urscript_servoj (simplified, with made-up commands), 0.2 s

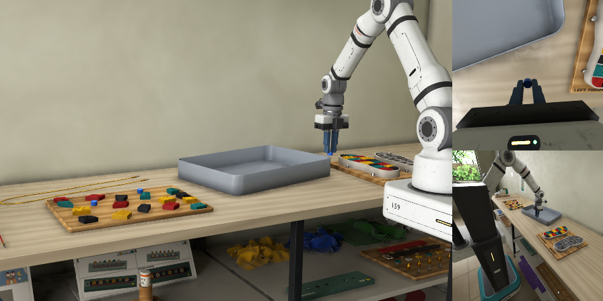R joints 96 33 104 1 43 -5, 3 -527 126, 0 -1 -100, -100 3 -1, 18. Torso joints 507. Base. Camera 1254 1013 492, -47 -86 -19, -88 48 1
servoj([1.6811, 0.5680, 1.8196, 0.0089, 0.7437, -0.0838])
rq_move(214)
set_torso([0.507])
set_base([0.000, 0.000, 0.0000])

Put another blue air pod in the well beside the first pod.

servoj([1.7867, 0.5766, 1.8043, 0.0025, 0.7503, -0.1840])
rq_move(223)
set_base([0.000, 0.000, 0.0001])
